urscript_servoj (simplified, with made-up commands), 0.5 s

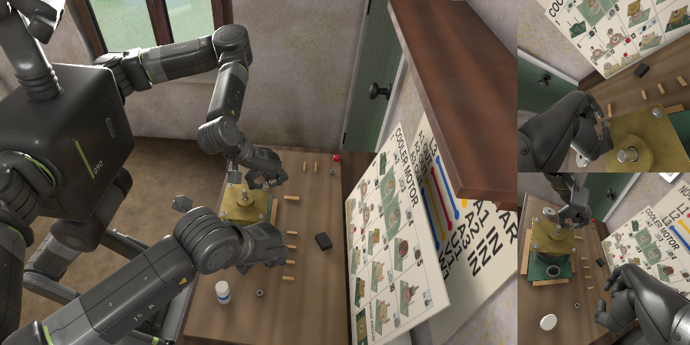R joints 98 59 -88 107 96 -59 -3, 476 -197 164, -1 -1 -100, 64 77 -1, 9, tips 18 30 106, 18 64 108, 6 43 74, -10 40 66, -21 39 60. L joints 102 19 -102 110 63 -96 108, 456 56 104, -4 11 -99, -94 -33 0, 9, tips 18 -30 106, 18 -64 108, 6 -44 74, -10 -40 66, -21 -39 59. Torso joints 291. Base. Camera 546 -530 744, -13 70 -70, 99 15 -3
right: servoj([1.7081, 1.0361, -1.5305, 1.8701, 1.6800, -1.0381, -0.0439])
right: rq_move(231)
right: set_thumb([0.018, 0.030, 0.106])
right: set_index([0.018, 0.064, 0.108])
right: set_middle([0.006, 0.043, 0.074])
right: set_ring([-0.010, 0.040, 0.066])
right: set_little([-0.021, 0.039, 0.060])
left: servoj([1.7799, 0.3347, -1.7826, 1.9152, 1.0934, -1.6837, 1.8838])
left: rq_move(231)
left: set_thumb([0.018, -0.030, 0.106])
left: set_index([0.018, -0.064, 0.108])
left: set_middle([0.006, -0.044, 0.074])
left: set_ring([-0.010, -0.040, 0.066])
left: set_little([-0.021, -0.039, 0.059])
set_torso([0.291])
set_base([0.000, 0.000, 0.0000])

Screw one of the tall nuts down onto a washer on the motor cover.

right: servoj([1.7059, 1.0346, -1.5235, 1.8714, 1.6780, -1.0431, -0.0402])
right: rq_move(232)
right: set_index([0.017, 0.064, 0.108])
right: set_middle([0.006, 0.043, 0.073])
left: servoj([1.8931, 0.0630, -1.9657, 1.4678, 1.6945, -1.8608, 2.6125])
left: rq_move(230)
left: set_middle([0.007, -0.044, 0.074])
set_torso([0.290])
set_base([0.000, 0.000, -0.0001])
